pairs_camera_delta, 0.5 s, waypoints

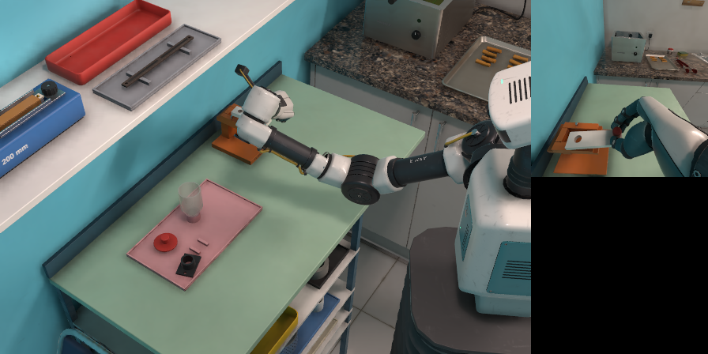R 1 -169 1823, -33 32 89, 78 -44 45, 10, tips 15 32 124, 24 56 126, 7 58 125, -10 43 56, -22 42 51. Base. Camera 2244, -2 -71 -71

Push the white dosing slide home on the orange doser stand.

position x=-8 y=-7 z=+22 rotation rx=+0.0 ry=+3.9 rz=+3.8 grip=-10 thumb thumb_x=+2 thumb_y=+18 thumb_z=-6 index index_x=-2 index_y=-9 index_z=-3 middle middle_x=-1 middle_y=-8 middle_z=-4 ring ring_x=+0 ring_y=+0 ring_z=+0 little little_x=+1 little_y=+0 little_z=+0 | base forward=+0 left=+0 turn_left=+0.0
